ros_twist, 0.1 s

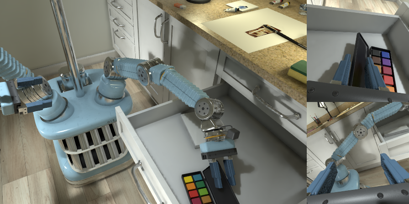R 396 -154 217, -13 97 -21, 97 7 -25, 94. L 859 245 57, 79 -23 -57, -25 -97 5, 32. Camera 1110 -116 710, -67 34 -66, 46 89 -1

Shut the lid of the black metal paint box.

right_twist: {linear: {x: 0.000, y: 0.000, z: 0.000}, angular: {x: 0.00, y: 0.00, z: 0.00}}
right_gripper: {position: 0.094}
left_twist: {linear: {x: -0.006, y: -0.026, z: 0.053}, angular: {x: -0.24, y: 0.04, z: 0.04}}
left_gripper: {position: 0.032}
